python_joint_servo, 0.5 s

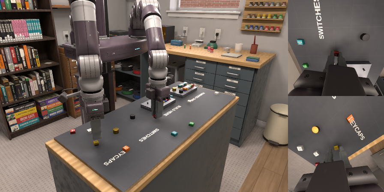R joints 33 45 25 83 0 26 -93, 422 -423 903, 1 0 -100, 86 -50 1, 24. L joints -40 71 8 53 -1 47 -61, 472 -160 887, 1 0 -100, -98 20 -1, 14. Torso joints 799. Base. Camera 917 -755 1283, -60 69 -40, 75 66 1
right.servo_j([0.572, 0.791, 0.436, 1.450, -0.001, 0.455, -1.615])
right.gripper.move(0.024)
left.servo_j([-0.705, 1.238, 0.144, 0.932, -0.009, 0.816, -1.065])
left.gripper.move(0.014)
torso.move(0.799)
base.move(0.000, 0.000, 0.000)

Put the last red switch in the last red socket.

right.servo_j([0.578, 0.796, 0.436, 1.438, 0.010, 0.463, -0.848])
left.servo_j([-0.607, 0.891, 0.330, 1.331, -0.014, 0.583, -1.059])
left.gripper.move(0.000)
